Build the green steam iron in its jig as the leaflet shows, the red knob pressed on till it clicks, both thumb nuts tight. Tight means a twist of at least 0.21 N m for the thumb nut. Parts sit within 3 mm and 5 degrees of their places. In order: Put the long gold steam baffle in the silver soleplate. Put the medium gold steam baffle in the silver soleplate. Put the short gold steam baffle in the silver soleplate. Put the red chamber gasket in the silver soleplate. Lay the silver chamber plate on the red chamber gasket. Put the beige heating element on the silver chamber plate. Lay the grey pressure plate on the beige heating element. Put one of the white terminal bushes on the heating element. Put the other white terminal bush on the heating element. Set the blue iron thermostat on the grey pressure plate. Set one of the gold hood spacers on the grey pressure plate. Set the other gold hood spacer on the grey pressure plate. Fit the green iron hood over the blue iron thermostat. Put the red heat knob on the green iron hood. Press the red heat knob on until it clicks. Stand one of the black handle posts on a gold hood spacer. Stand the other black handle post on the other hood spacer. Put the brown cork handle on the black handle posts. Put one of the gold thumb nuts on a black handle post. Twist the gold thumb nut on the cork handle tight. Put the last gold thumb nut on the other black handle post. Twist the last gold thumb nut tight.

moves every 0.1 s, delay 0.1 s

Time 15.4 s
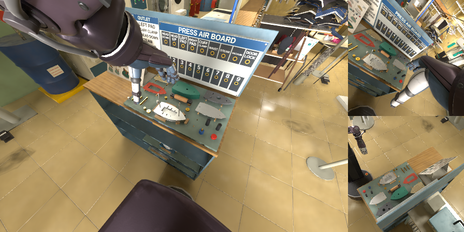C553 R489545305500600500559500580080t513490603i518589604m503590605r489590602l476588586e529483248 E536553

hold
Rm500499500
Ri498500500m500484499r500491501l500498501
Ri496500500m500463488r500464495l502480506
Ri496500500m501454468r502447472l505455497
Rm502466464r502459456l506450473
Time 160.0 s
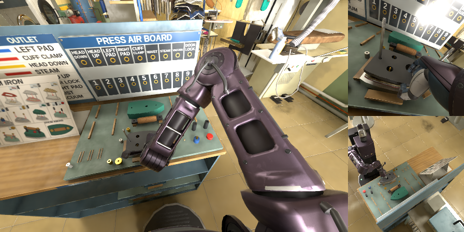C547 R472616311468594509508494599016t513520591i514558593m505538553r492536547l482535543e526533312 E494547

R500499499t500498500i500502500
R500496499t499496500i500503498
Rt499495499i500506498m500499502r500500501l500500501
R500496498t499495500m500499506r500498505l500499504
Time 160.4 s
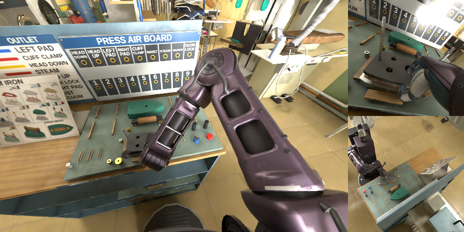C547 R472616312468594509508493599021t512516591i514562592m505538553r492536547l482535543e526533312 E494547

R500489499t501499499i500502499m500498506r500499504
R499477499m500500505r500498503
R500463499m500500504r500499504l501499503
R500453498t500501500
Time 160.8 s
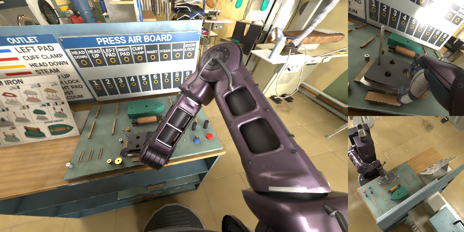C547 R472610312468594509508493599024t513514590i514565591m505536560r492534551l482534547e529526310 E494547

R500446499r500501503l501499502
R499446499r500500501l500500502e520456479
R499453499r500500501
R499465499m500500501
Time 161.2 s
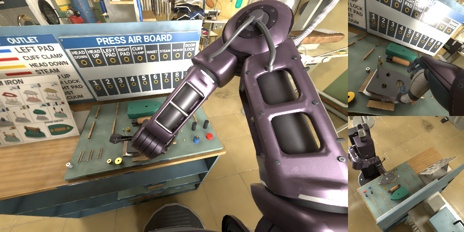C547 R472590312467594509508493599024t513514590i514565591m505536562r492534555l482533550e536510303 E494547

R499480499
hold
hold
hold
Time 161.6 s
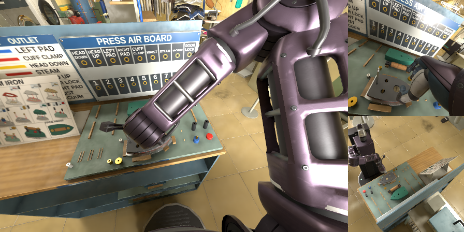C547 R472583312468594509508494599024t513514590i514565591m505536563r492534555l482533550e539507301 E494547

hold
hold
R499500500
R499501501
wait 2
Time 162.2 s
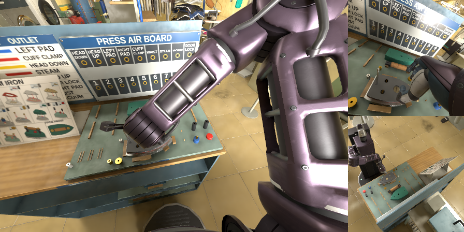C547 R472583312468594509508493599024t513514590i514565591m505536563r492534555l482533550e539507301 E494547

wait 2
Rt501498503i499502505
Rt501492510i498510511
Rt501484513i499518512
Rt499480509i500519506
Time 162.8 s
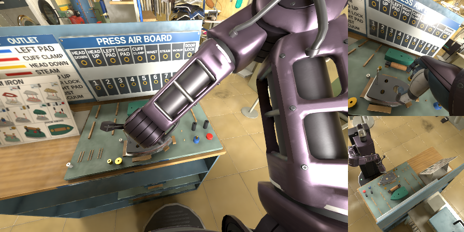C547 R472583312468594509508493599038t514506601i512577603m505536563r492534555l482533550e539507301 E494547

Rt500484503
Rt499492499
Rt500497499
hold
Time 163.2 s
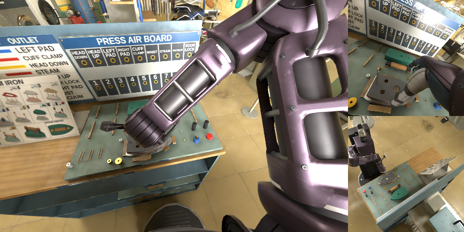C547 R472583312468594509508493599059t513490603i512589604m505536563r492534555l482533550e539507301 E494547

Rt500499500
B498507500
B494520500
B489535500
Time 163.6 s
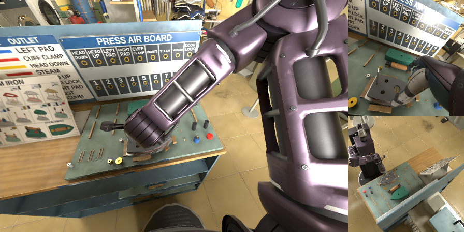C547 R472583312467594508508494599060t513489603i512589604m505536563r492534555l482533550e536507300 E494547

B485545500
B484549500
B485546499
B488536499
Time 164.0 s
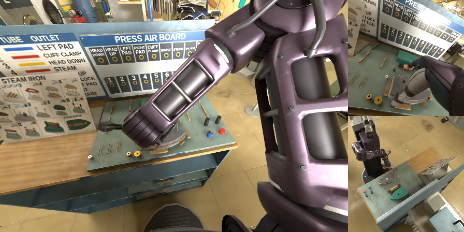C547 R473583312468594509508493599060t513489603i512589604m505536563r492534555l482533550e540508302 E494547

B493522500
hold
hold
hold
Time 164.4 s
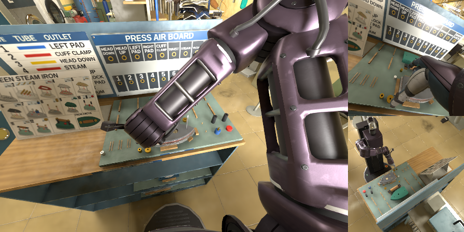C547 R473583312468594509508493599060t513489603i512589604m505536563r492534555l482533550e539507301 E494547

hold
hold
hold
hold
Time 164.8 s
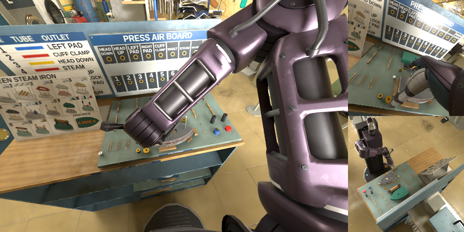C547 R472583312468594509508493599060t513489603i512589604m505536563r492534555l482533550e539507302 E494547

hold
hold
hold
hold
R496503508499500496500t499502500i500497501
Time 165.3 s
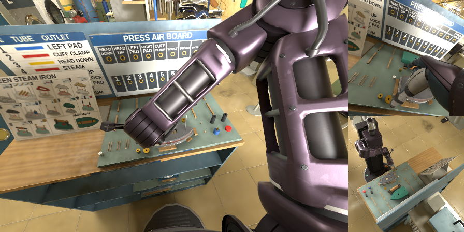C547 R472583312468594509508493599060t513489603i512589604m505536563r492534555l482533550e539507301 E494547

R493507518498500492500t499512501i500482502
R488512529497500488500t499513501
R486516534496500485500t500514500i500488500
R486519534496500483500t500512500i500490500
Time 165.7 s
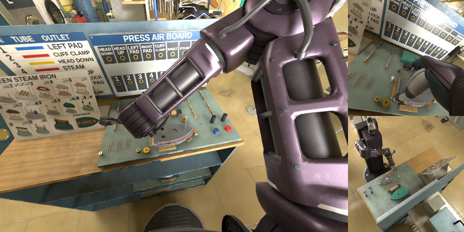C547 R470587320479598506507496600040t512501604i512572606m505536563r492534555l482533550e533510303 E494547

R488523530496499483500t500513500i500489500e473522509
R490530526497499487500t500512500i500490500e479534515
R492538522498500493500t500509500e488548521
R495544515500500497500t501507499i502489498m500500499l500500499e496553521
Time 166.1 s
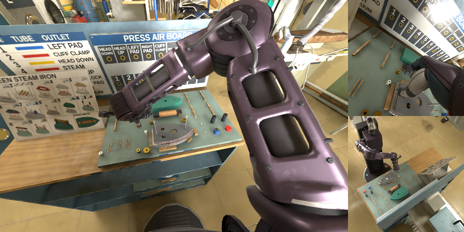C547 R466597332499600500506500600019t512516604i512561606m505536562r492534555l482533550e525523308 E494547

R498544508t500501500i500499500m500501500l501500500e498548516
R499534503501500500500t501510498i501489497m500501499r500500499l500500499e499536510
R499523500t500500501i499504501m500500501r499500500l500500501e500524506
R499512498
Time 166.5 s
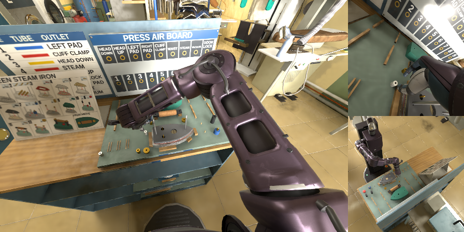C547 R465612335500600500506500600008t513524604i513552604m505537562r492534555l482533550e524538313 E494547

Rr500500501
Rt500498500i500502500
hold
Rl500500499
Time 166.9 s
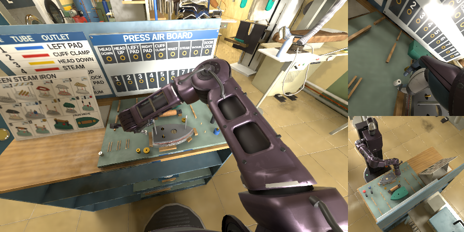C547 R465614335500600500506500600014t513520604i513558605m505536563r492533556l482533550e524539313 E494547

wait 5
R500506500
R500512500e502514503
R500515499
R500513499
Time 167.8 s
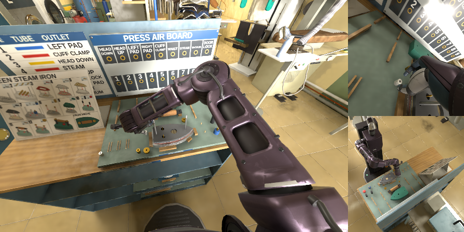C547 R465617335500600500506500600014t513520604i513558605m505536563r492533556l482533550e525543314 E494547

R500508499
hold
hold
hold
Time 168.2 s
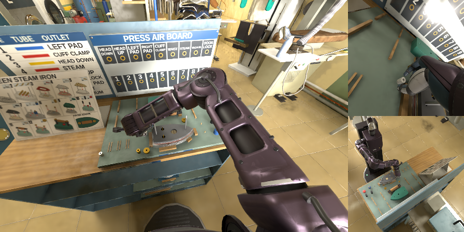C547 R466620335500600500506500600014t513520604i513558605m505536563r492533556l482533550e524544314 E494547

R499500499
Rt500505500i500495500
hold
Rt500505500i500495500
Rt500504500i500495500
Rt500504500i500495500
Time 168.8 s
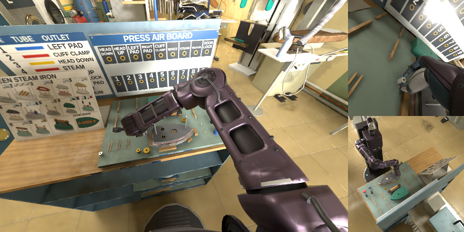C547 R465620335500600500506500600007t513525605i513553605m505536563r492533556l482533550e524545314 E494547

Rt500504500i501494500
Rt500501500i500498500
Rt500506498i501494498m500500499r500500499
Rt501512496i502489495m500500497r500500497l501500498
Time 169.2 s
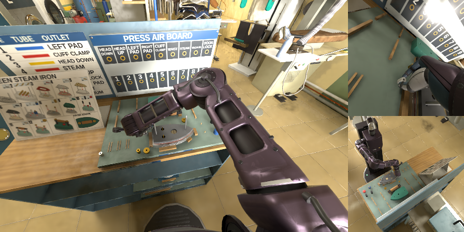C547 R465620335500600500506500600004t513527605i513550606m505536563r492533556l482533550e524544314 E494547

Rt501515494i502486494
R500499499t502514495i502487495m500500497r500500497l501500498
R500495499t502514495m500500497l500500498
R500490499i502487495r500500498l500500498
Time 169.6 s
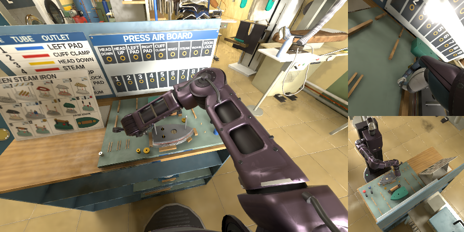C547 R465620335500600500506500600001t512529604i513549605m505537559r492533552l483533547e524544314 E494547

R499480499m500500497r500500498l500500498e501481497
R499470499e500470494
R499456499m500500497r500500498l500501498e501458490
R501447498e504453487
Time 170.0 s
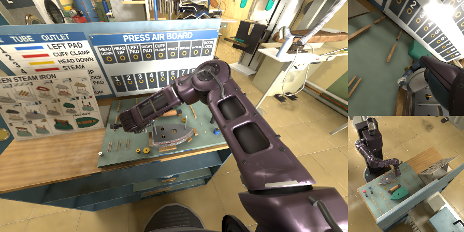C547 R465611335500600500506500600001t512529604i513549605m505537556r492533550l482533545e525533312 E494547

R508444498500498500500e515454487
R518447499500495500500t503514496m500501498r500501499l500501499e528462489
R533458499500490500500e546472492
R543472500500485500500e558481493
